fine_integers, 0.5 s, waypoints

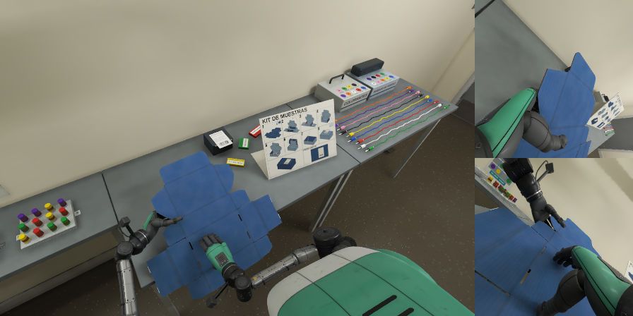R 480 58 811, 57 -1 -82, 82 10 56, 90, tips 15 -8 123, 21 97 125, 4 96 125, -12 98 122, -28 98 106. L 642 107 906, -14 -99 -8, -92 10 39, 60, tips 15 -9 124, 21 -84 125, 4 -84 125, -12 -85 122, -27 -87 109. Base. Camera 114 196 1752, 57 -38 -73, -53 -85 3
48035,5804,81089,17700,19539,5424,8987,1492,-798,12312,2123,9734,12501,422,9644,12542,-1240,9764,12161,-2821,9761,10584,64191,10744,90611,13545,-10416,7818,5971,1528,-930,12447,2078,-8411,12543,387,-8391,12503,-1211,-8508,12161,-2716,-8730,10921,0,0,0

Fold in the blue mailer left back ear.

48719,5843,81231,20292,22213,1518,8516,1498,-367,12436,2128,9721,12503,426,9636,12542,-1245,9749,12163,-2818,9749,10590,62643,10905,90882,13009,-11512,8555,5990,1545,-929,12452,2082,-8393,12542,385,-8400,12501,-1161,-8495,12164,-2713,-8714,10925,14,-7,-5
